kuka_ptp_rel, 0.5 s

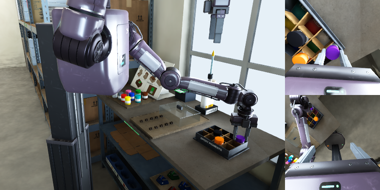R joints 164 -5 -137 89 -30 75 -166, 442 28 541, 0 0 -100, 0 -100 0, 110. L joints 45 1 0 38 -4 -82 91, 653 231 56, 0 0 -100, 100 -3 0, 41. Torso joints 814. Base. Camera 325 -746 608, -15 93 -35, 99 16 1

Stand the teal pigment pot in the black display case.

R: PTP_REL {A1 0.09, A2 0.07, A3 0.05, A4 0.11, A5 -0.02, A6 -0.02, A7 0.03}
L: PTP_REL {A1 0.02, A2 0.03, A3 0.01, A4 -0.06, A5 -0.01, A6 0.06, A7 -0.01}
L: GRIP(55.7)
